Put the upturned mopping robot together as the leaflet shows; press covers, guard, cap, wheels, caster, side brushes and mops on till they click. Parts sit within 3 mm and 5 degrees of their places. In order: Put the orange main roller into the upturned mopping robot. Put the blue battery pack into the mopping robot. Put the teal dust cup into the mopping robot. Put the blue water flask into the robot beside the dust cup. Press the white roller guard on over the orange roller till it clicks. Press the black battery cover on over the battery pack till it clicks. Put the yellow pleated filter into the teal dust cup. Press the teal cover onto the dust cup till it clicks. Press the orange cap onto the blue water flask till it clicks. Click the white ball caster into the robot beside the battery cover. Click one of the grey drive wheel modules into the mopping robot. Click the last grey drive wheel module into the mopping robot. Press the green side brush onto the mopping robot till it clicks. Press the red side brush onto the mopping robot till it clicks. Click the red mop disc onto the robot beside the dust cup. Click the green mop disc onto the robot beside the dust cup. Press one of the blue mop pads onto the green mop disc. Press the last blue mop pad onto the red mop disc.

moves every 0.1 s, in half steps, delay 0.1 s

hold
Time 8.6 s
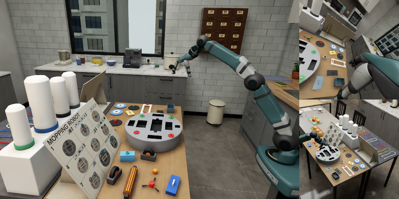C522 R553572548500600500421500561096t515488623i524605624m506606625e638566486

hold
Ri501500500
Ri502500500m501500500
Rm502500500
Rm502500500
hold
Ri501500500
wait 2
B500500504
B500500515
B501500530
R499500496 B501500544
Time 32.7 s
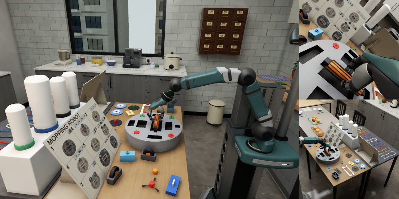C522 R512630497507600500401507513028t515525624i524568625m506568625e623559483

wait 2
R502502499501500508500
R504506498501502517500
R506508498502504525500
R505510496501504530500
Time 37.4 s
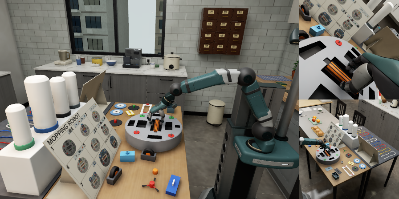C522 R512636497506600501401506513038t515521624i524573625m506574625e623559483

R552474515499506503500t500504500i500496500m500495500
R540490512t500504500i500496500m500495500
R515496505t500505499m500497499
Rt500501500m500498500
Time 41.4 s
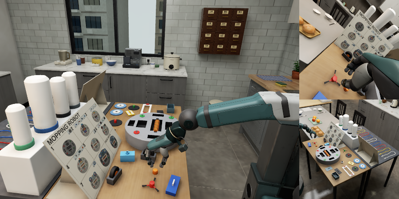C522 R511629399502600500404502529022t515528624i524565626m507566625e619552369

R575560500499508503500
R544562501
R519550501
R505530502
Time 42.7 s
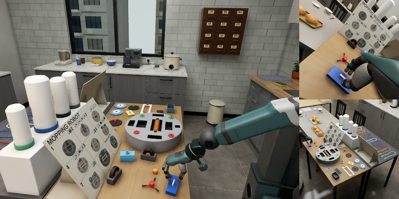C522 R527647399500600500406500534022t515528624i524565626m507566625e627550367

R500518500i500494499m500495500
R500510500t500503500i500496500m500495500
Rt500503500i500497500m500495500
Ri500497500m500495500
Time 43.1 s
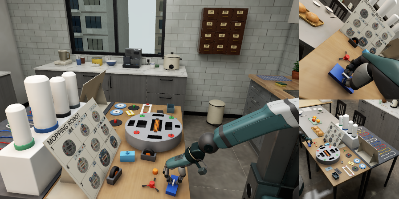C522 R527651399500600500406500534012t515532624i524559625m507560625e625551368

Rt500504500i500496500m500495500
Rt500504500i500501500m500495500
Rt500504500m499501500
Rt500504500
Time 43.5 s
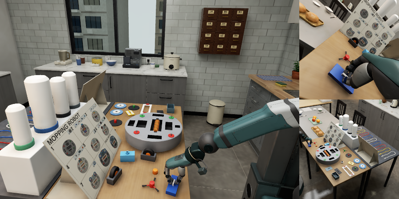C522 R527650399500600500406500534005t515536624i524556625m507555625e625551368

Rt500505498i499496499m499496498
Rt501511496i499492498m500492497
Rt502516493i498490497m500489495
Rm499491496
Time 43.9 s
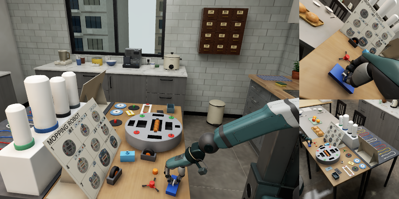C522 R527651399500600500406500534002t515538624i524555625m506555625e625551368

hold
R500496500
R500474500
R497446499
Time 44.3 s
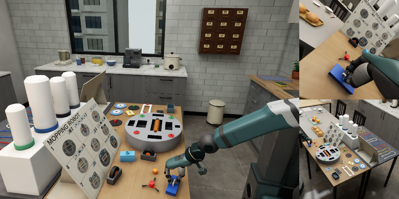C522 R527650399500600500406500534001t515538623i523555625m506554625e625551368

R492416498
R482398496500498500500
R463394491500494500500
R446402484500492500500
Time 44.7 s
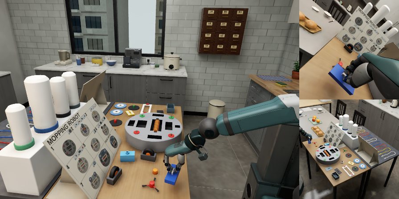C522 R524632399500600500406500533001t515538623i523555625m506554625e631550366

R424426478500490500500
R412448473500488500500
R417474470500490500500
R433490473500492500500
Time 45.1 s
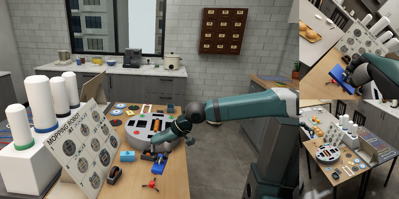C522 R509618394501600500403501526001t515538623i523555625m506554625e623551367

R464498483
R486498492
hold
R501498497501500502500
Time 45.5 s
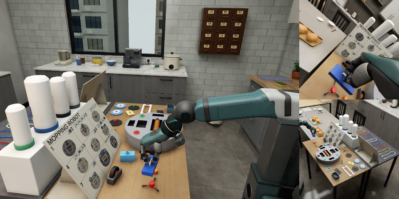C522 R502618392501600500403501523001t515538623i523555625m506554625e616553368

hold
hold
Rt501515494
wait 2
B496500499
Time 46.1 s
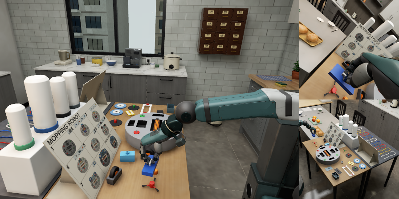C522 R502618391500600500403500523001t515538623i523555625m506554625e616553368

B490500498
B482500496
B474500495
B466500493
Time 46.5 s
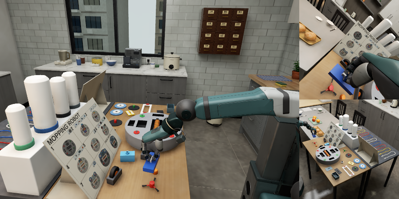C522 R503618396500600500403500524001t515538623i523555625m506554625e617553372

B459500492
B453500490
B447501489
Rt500515495 B442501487
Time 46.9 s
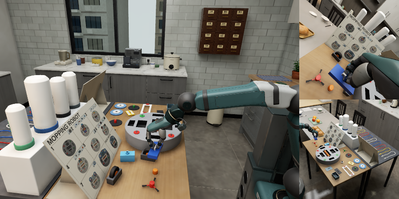C522 R508618418500600500403500526001t515538623i523555625m506554625e621553388

B437501488
B432501488
B430501486
B428501486
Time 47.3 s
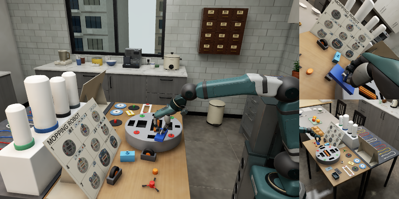C522 R516618449500600500405500530001t515538624i523555625m506554625e628553414

B426501485
B425501485
B424501485
B425501485
